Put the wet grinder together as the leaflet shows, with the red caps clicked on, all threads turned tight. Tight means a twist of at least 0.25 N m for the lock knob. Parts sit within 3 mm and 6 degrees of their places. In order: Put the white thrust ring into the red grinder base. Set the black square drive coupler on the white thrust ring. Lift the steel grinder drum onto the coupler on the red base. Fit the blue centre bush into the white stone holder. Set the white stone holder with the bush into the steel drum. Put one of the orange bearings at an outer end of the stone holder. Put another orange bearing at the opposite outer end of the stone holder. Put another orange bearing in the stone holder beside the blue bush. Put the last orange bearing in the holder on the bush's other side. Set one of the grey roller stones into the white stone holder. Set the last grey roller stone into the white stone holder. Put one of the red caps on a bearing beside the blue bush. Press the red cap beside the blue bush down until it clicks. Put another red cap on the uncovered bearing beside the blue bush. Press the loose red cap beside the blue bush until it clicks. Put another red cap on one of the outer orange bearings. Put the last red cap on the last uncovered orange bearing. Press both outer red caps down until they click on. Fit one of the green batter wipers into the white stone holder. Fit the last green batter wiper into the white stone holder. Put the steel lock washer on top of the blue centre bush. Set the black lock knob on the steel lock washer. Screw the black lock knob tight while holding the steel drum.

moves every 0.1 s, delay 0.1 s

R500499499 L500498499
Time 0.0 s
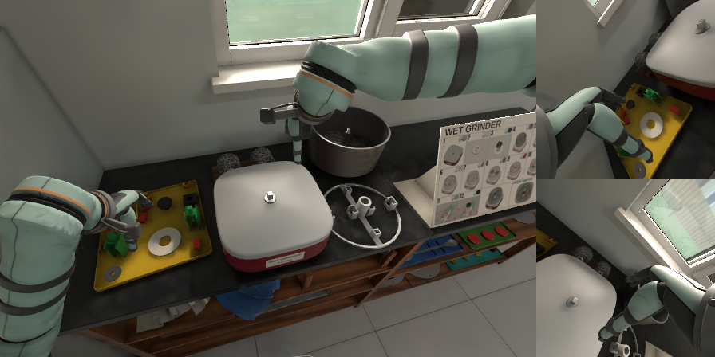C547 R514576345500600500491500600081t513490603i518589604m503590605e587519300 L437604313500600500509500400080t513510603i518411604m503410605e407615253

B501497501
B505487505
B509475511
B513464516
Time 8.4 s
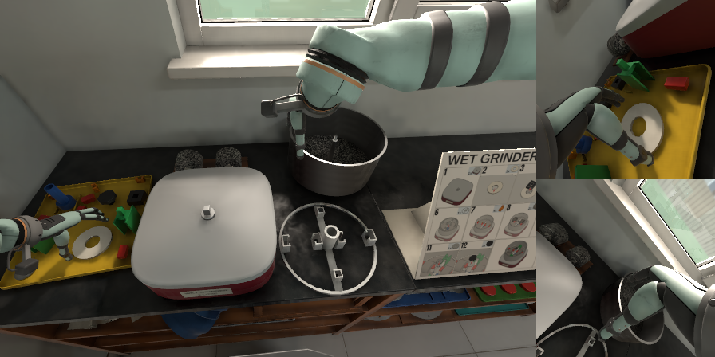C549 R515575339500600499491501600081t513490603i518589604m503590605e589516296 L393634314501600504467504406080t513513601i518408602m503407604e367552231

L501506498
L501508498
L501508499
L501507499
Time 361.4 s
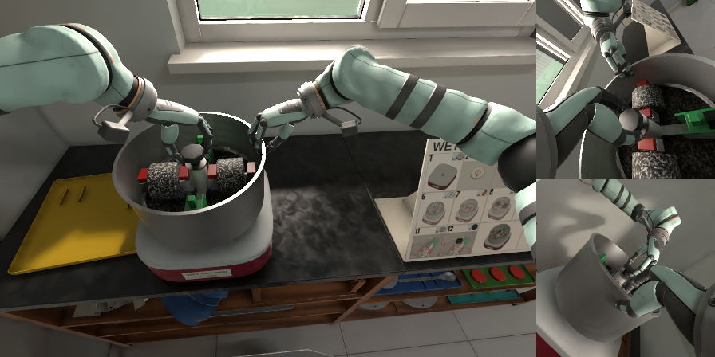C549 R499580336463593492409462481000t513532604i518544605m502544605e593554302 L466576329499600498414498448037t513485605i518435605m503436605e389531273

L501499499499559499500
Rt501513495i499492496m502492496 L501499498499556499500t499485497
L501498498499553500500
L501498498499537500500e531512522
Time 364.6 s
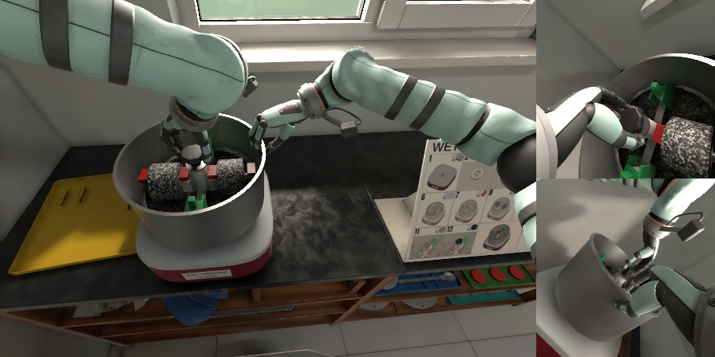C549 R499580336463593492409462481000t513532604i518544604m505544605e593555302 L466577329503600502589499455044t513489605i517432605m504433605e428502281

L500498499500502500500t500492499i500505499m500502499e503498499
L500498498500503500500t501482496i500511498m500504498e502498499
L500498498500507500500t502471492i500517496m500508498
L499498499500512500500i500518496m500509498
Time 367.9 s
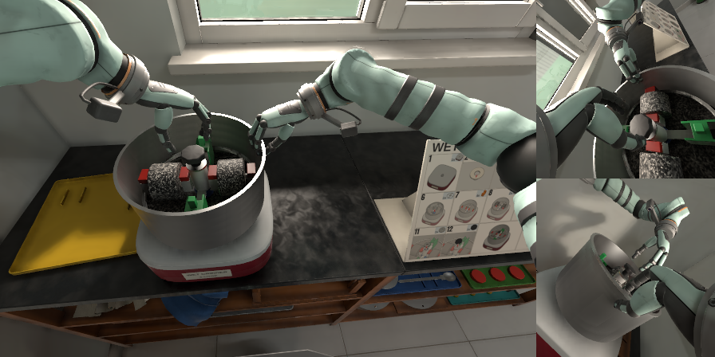C549 R499580336463593492409462481000t513532604i516544604m503544605e593555302 L466569329501600497424499435052t513493605i518428605m503428605e389527271

R500496499t500499500i500501500m500501500e498505501 Lt499514500i500486500m500486500
Rt500499500e498502501 Lt500515499i500487500m500485500
Rt500499500i500502500m500502500 Li500491498
R500496499t500498500i500503500m500503500
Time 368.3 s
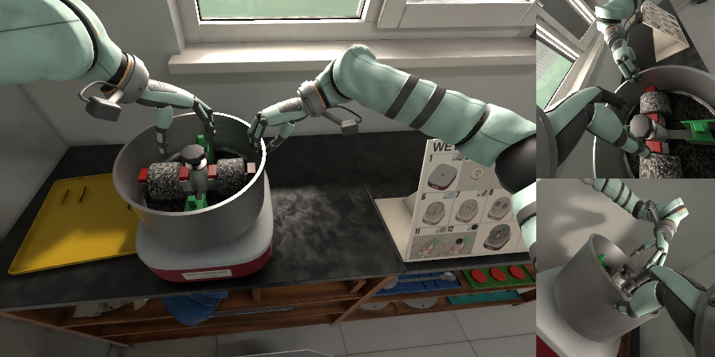C549 R499579336463593492409462481004t513529604i516545605m503545605e593555302 L466568329501600497424499435080t513508604i518413605m503413606e389527271

R501487499t500495500i500506500m500507500e498498501
R503477498t500489500i500512501m500513500e499494501
R510477497t500491500i501511501e505492498
R520482495500501499500e512498494 L501498499500499500500
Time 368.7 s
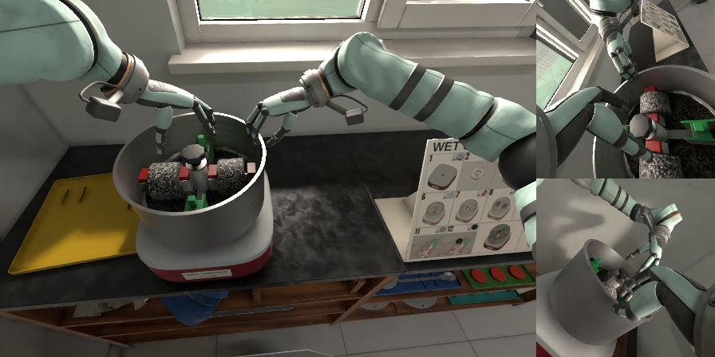C549 R500573335463593492409462481019t513523604i517554605m503555605e593554302 L466569329501600497424499435080t513511603i518414605m503411606e389527271

R535492492t500498500i501504500e522506487 L506499499500493500500
R549502491 L511501499500485500500
R557508489500500499500 L516502500501476501500
R560510488 L520503500501470501500
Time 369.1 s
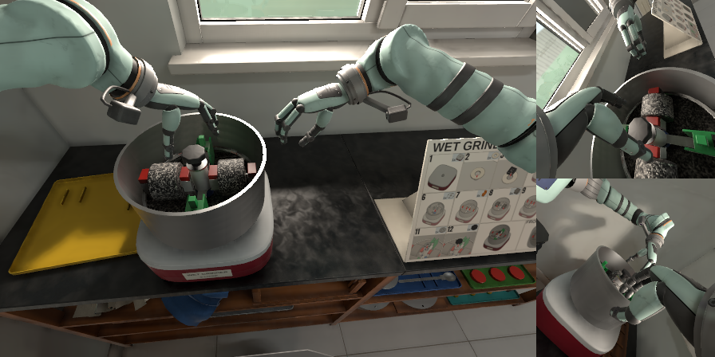C549 R517571333464593493409463482028t513519604i518560605m503559605e603555296 L469570329501600497436499423080t513511603i518414605m503411606e391525272

R561510489500501499500e533508468 L522508501501467501500
R560510489e528511469 L522513501501465501500
R558510489500500498500e524509469 L520516501501467500500
R554509489e518515473 L518517501501471500500
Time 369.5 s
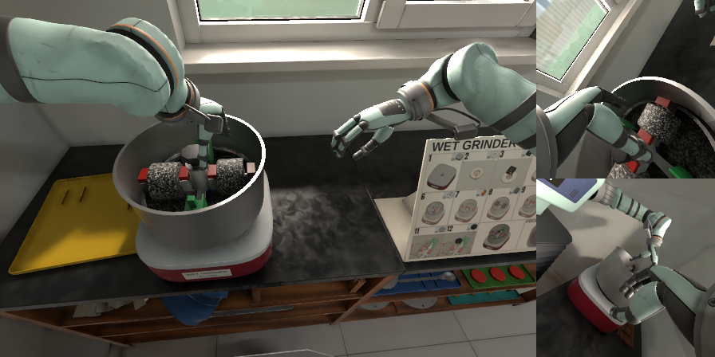C549 R543576329465593494408464483028t513519604i518560605m503559605e618557281 L478574330500600499481499402080t513511603i518414605m503411606e402517279

R542506491e510522481 L513518500501478500500
R528505494499500499500e503523490 L507518499500486500500
R513502497e499514497 L502510499500493500500
R503500498e498506501
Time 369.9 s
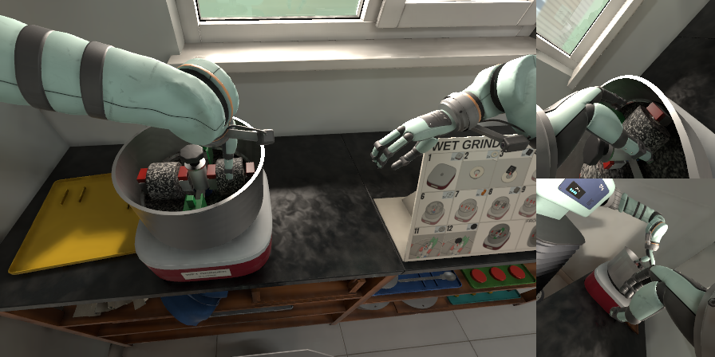C549 R559579326466594494408465484028t513519604i518560605m503559605e623565272 L483582331500600499509499400080t513511603i518414605m503411606e416515285

hold
hold
hold
hold
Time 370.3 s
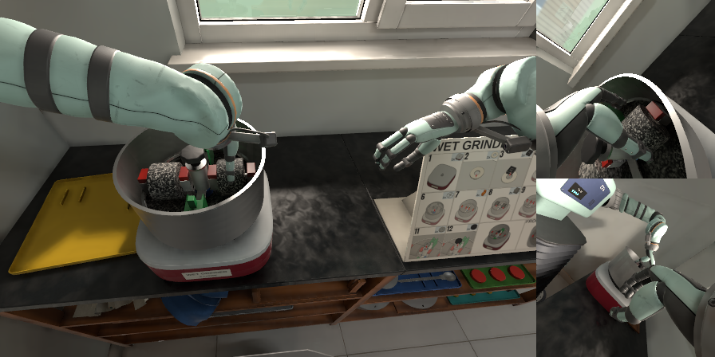C549 R560579326466594494407466484028t513519604i518560605m503559605e624566272 L483583331500600500510500400080t513511603i518414605m503411606e417515286

hold
L499499499
hold
hold
hold
hold
hold
R499498499
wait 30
L497500499
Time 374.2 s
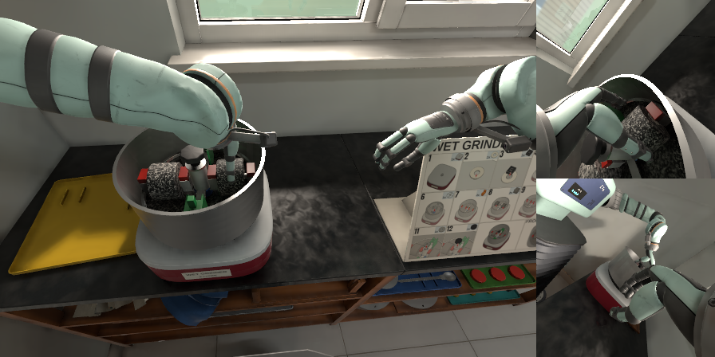C549 R560579326466594494407466484028t513519604i518560605m503559605e624566272 L483583331500600499510499400080t513511603i518414605m503411606e417515286

L496501499
L497502499
L498504499
L499510499501500500500
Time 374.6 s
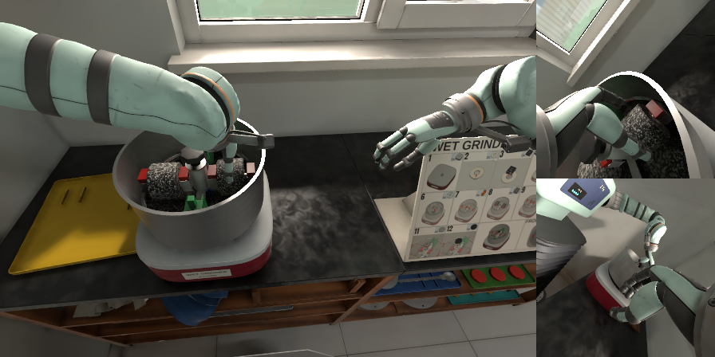C549 R560579326466594494407466484028t513519604i518560605m503559605e624566272 L482584331500600499510499400080t513511603i518414605m503411606e417515286

L500517499
L499520499
L499518499
L499511498
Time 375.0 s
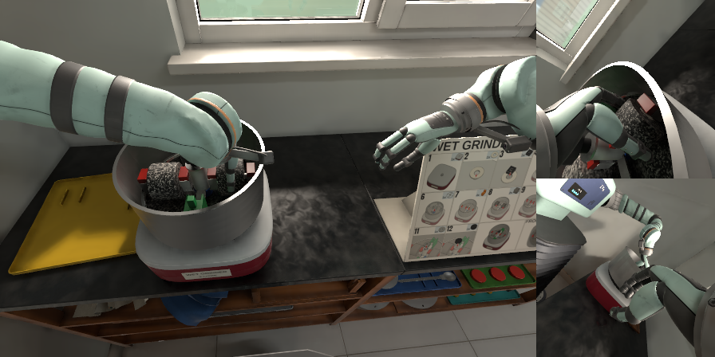C549 R560579326466594494407466484028t513519604i518560605m503559605e624566272 L482593331500600500510500400080t513511603i518414605m503411606e417521289

hold
Li500496499
hold
Li500496498
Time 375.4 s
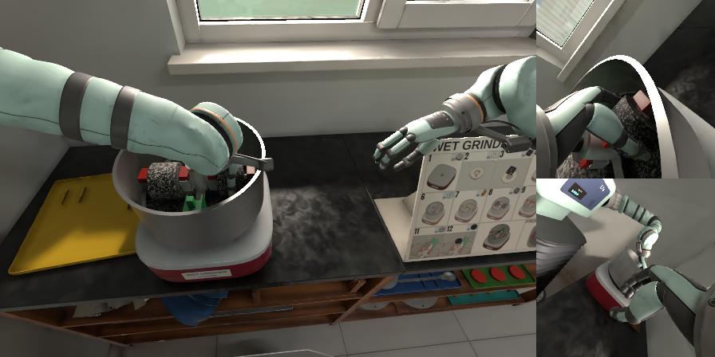C549 R560579326466594494407466484028t513519604i518560605m503559605e624566272 L482594331500600500510500400080t513511603i518413605m503411606e417521289

Li500498499
L499498500
L498498500i500499500
Li500498499
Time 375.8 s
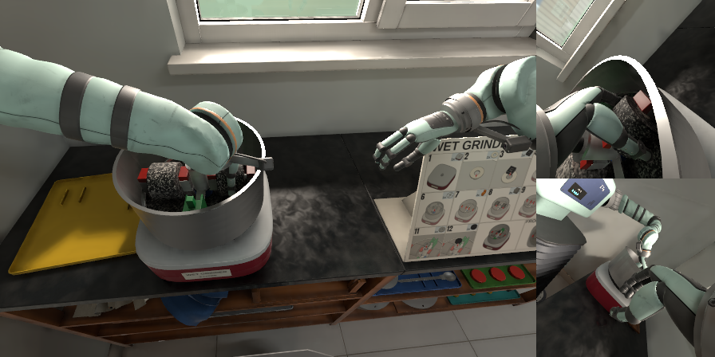C549 R560579326466594494407466484028t513519604i518560605m503559605e624566272 L482594331500600500510500400080t513511603i518413605m503411606e417521289

hold
hold
hold
hold
L499500499t500496501i500502501m500501500
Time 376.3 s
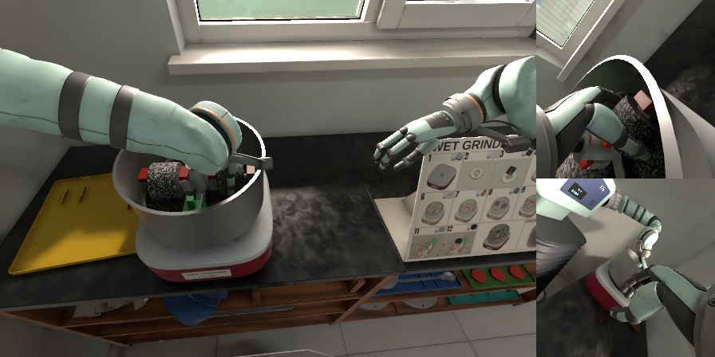C549 R560579326466594494407466484028t513519604i518560605m503559605e624566272 L482594331500600500510500400080t513511603i518411604m503411606e417521289

L499501499t500490501i500509501m500507499
Lm500512500
Lt500497501m500511500
Lt499500500i500500501m500501500
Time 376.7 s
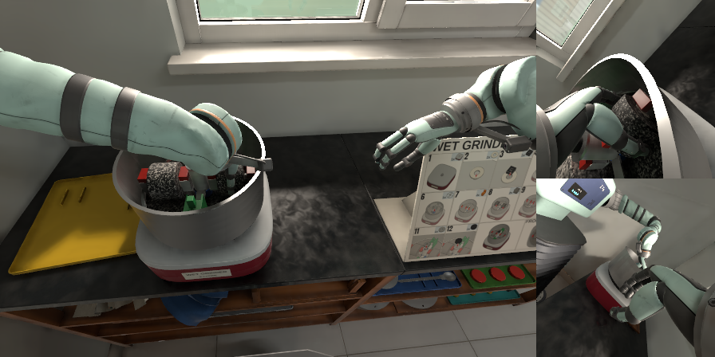C549 R560579326466594494407466484028t513519604i518560605m503559605e624566272 L482594331500600500510500400074t513505604i518418605m503418605e417522289

Lt500483501i500509501m500503500
Lt501468500i500518501m500507500
Lt502459497i499525500m500512500
L501498499i499525500m500513500
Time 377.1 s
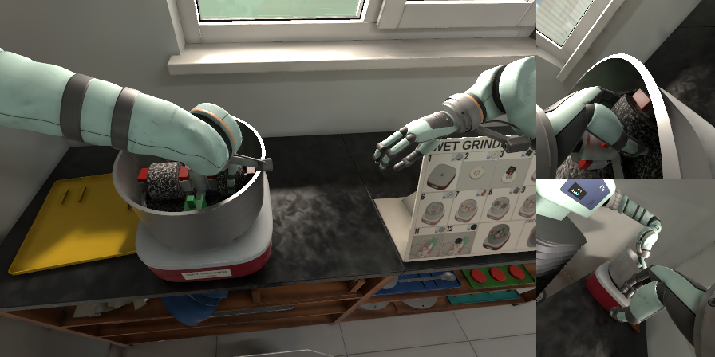C549 R560579326466594494407466484028t513519604i518560605m503559605e624566272 L482594331500600500510500400071t513503604i518419605m503418605e417522289

L502498499
L503498499
L504498499
hold
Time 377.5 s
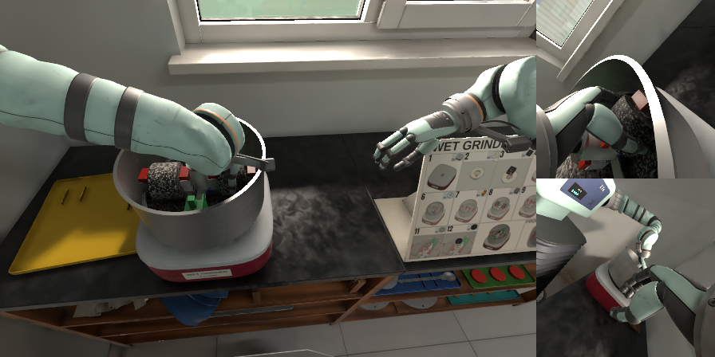C549 R560579326466594494407466484028t513519604i518560605m503559605e624566272 L483594331500600500510500400071t512502604i517419605m503418605e418521290

hold
hold
L501498499
L502498499
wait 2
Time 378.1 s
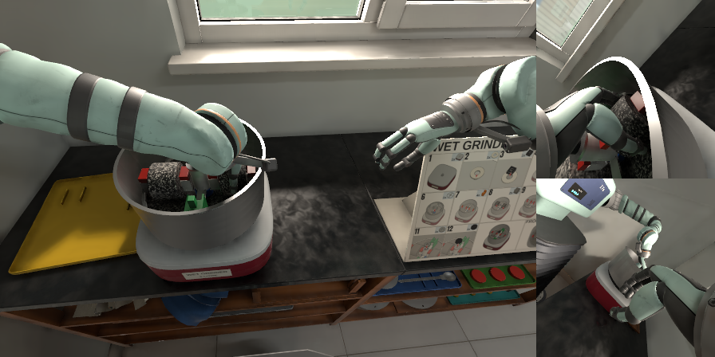C549 R560579326466594494407466484028t513519604i518560605m503559605e624566272 L484594331500600500510500400071t512502604i517419605m503418605e419521290

L499498499
L497498499
hold
hold
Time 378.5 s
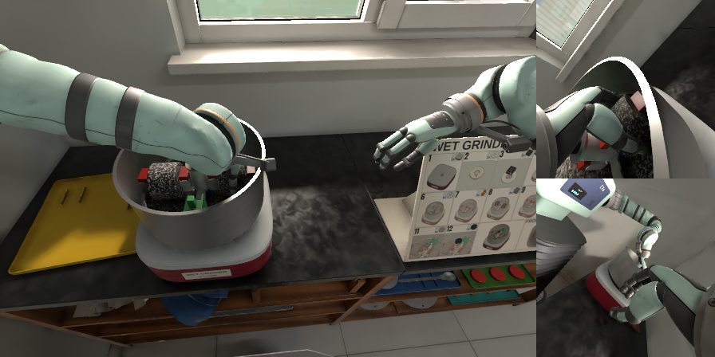C549 R560579326466594494407466484028t513519604i518560605m503559605e624566272 L483594331500600500510500400071t512502604i517419605m503418605e418521290

hold
L499499499t502471499i500520501m500510500
L499500499t501490501i500507501m500503500
Lt500501500i500499500m500499500
Lt500501500i500499500m500499500
Lt500501500i500498500m500498500
Lt500501500i500498500m500498500
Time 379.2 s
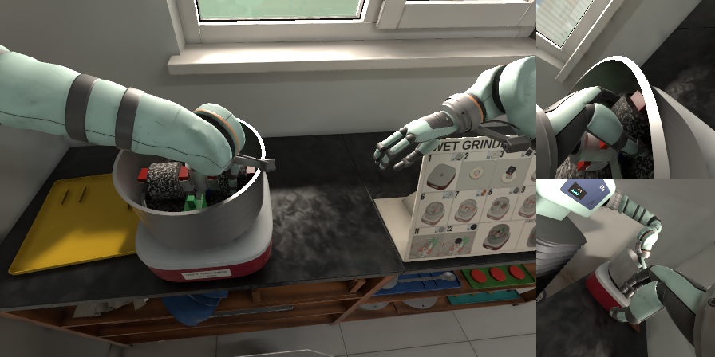C549 R559579326466594494407466484028t513519604i518560605m503559605e624566272 L483594331500600500510500400076t513505604i518417605m503417605e418522290

Lt500504499i500495499m500494500
L499497499t500506499i500495499
L499485499t500504499
L498471498t500502500
